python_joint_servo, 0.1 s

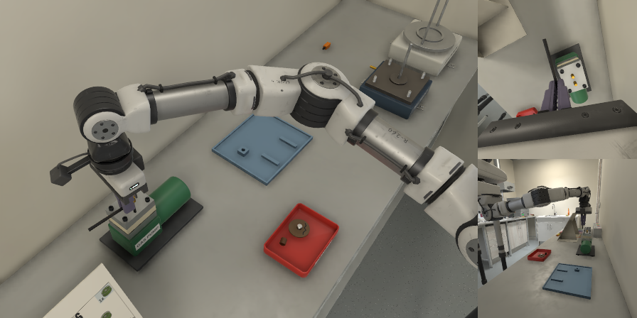R joints 12 101 -86 69 99 -98 -19, 807 246 190, -1 0 -100, 97 -22 -1, 4. Torso joints 612. Base. Camera 379 533 866, 36 -55 -75, -82 -57 3
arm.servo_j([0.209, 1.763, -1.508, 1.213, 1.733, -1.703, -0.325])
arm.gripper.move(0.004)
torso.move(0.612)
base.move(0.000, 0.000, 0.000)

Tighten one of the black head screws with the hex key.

arm.servo_j([0.178, 1.756, -1.500, 1.176, 1.715, -1.715, -0.811])
arm.gripper.move(0.000)
